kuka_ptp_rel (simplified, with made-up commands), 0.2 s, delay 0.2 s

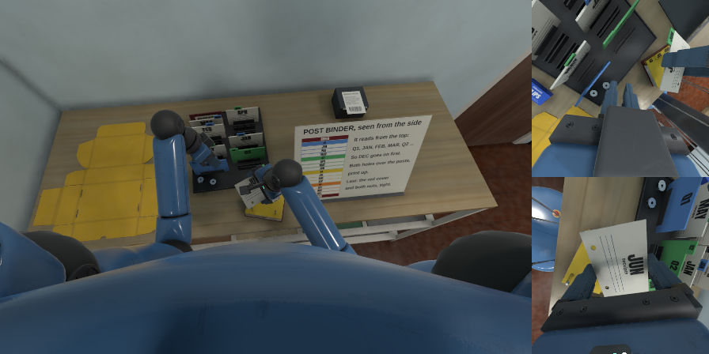R joints -32 -7 116 11 -87 90, 382 25 113, 20 35 -92, 79 50 36, 89. L joints 3 4 115 20 -114 -44, 454 166 166, 7 -31 -95, -77 -62 14, 14. Torso joints 752. Base. Head 0 66. Camera 89 0 855, 41 0 -91, 0 -100 0

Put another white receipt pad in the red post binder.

R: PTP_REL {A1 -1.80, A2 3.58, A3 -4.07, A4 -3.43, A5 -6.40, A6 15.99}
R: GRIP(78.9)
L: PTP_REL {A1 -1.81, A2 5.59, A3 -9.13, A4 -6.78, A5 1.45, A6 -11.82}
